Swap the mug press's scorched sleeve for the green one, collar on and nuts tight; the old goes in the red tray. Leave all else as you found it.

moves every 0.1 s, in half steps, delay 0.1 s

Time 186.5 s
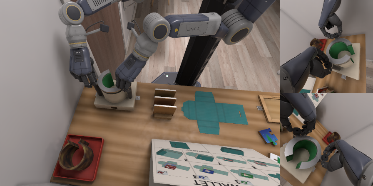C560 R447618333500600500509500400022t515529624i523566625m506566624r490540566l479539559e493571416 L483618330500600500582500557024t516472624i521434625m504433625r488434622l473432609e580582363

R504498499500564500500t503526490i498485495m500488495r500500497l501500498e546526509 L503498500500564500500t501477492i499513496m500505498e505500470
R504498499500586500500t504529488i498484494m500487494r500500497e571530494 L504498499500586500500t501481494i499511497e499496449
R503498497501596501500t504526491i498486496m500488496r500500497l501501497e580520475 L506498497500594500500t501484495i499510497
R501498499501598501500t504522493i498488497m499489497r500500497e575506460 L504498499501598501500t500487496i500509497m500504499
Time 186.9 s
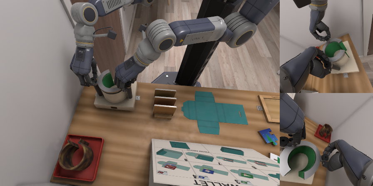C560 R447618333501600500463500407019t514530623i524564625m506565624r490540563l479539557e504576418 L484618330501600500599500514021t516470624i521435625m504435625r488439622l473437609e581582357

R500498500501598501500t504519494i498490498m499491498l500500498e566494447 L504498499501598501500t499490497i500508498m500503499
R501500499501598501500t504514496i499493498m499494498r500500497l500500498 L504498499500598500500t499492498i500507498
R503500500501592501500t502508498i499496499m500498499l500500498e520474443 L503498497501592499500t499494499i499506499m500502500
R500500500501578501500t502506499i499497499m500499500r500501497l500501498 L501498499501580499500t499495499
